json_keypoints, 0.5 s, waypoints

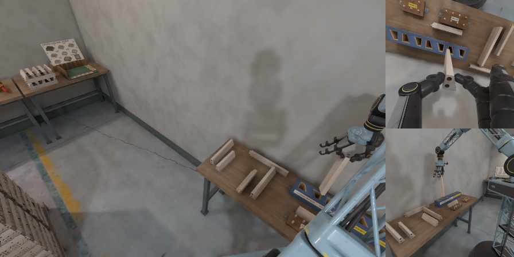R 488 -612 384, 0 1 -100, 62 78 1, 18, tips 0 -22 174, 30 103 173, 0 19 177, -30 103 173. Base. Camera 25 192 1021, 76 -10 -64, -13 -99 0
{"arm": {"points": [487.9, -613.6, 503.9, 476.0, -627.3, 383.8, 499.4, -597.6, 384.0], "thumb": [0.0, -22.0, 174.4], "index": [30.3, 103.1, 173.3], "middle": [0.0, 19.1, 176.8], "ring": [-30.3, 103.1, 173.3]}, "base": [0.0, 0.0, 0.000]}

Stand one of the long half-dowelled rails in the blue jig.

{"arm": {"points": [476.2, -607.3, 501.2, 470.7, -613.0, 380.9, 484.9, -594.9, 381.6], "thumb": [0.0, -10.0, 170.1], "index": [30.3, 108.1, 169.8], "middle": [0.0, 1.4, 169.6], "ring": [-30.3, 108.1, 169.8]}}
